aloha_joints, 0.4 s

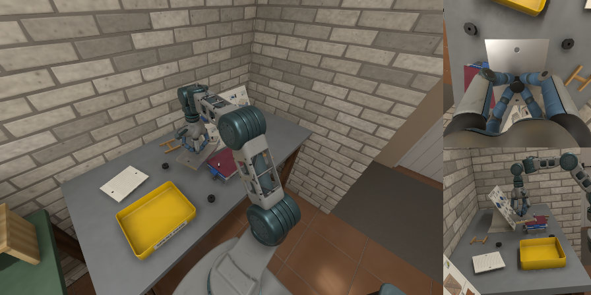R joints 84 -77 29 72 1 79 20, 521 -223 167, 0 0 -100, 88 -47 0, 22, tips 0 -20 156, 20 0 156, 0 21 156, -20 0 156. Torso joints 574. Base. Camera 2 105 704, 55 -51 -66, -69 -73 0
[1.467, -1.341, 0.507, 1.256, 0.010, 1.377, 0.358, 0.14, 0.000, -0.020, 0.156, 0.020, 0.000, 0.156, 0.000, 0.021, 0.156, -0.020, 0.000, 0.156, 0.574, 0.000, 0.000, 0.000]

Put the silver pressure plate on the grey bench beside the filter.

[1.416, -1.344, 0.702, 1.176, 0.002, 1.256, 0.233, 0.04, 0.000, 0.004, 0.141, -0.015, 0.000, 0.131, 0.000, -0.015, 0.131, 0.015, 0.000, 0.131, 0.575, 0.000, 0.000, 0.000]
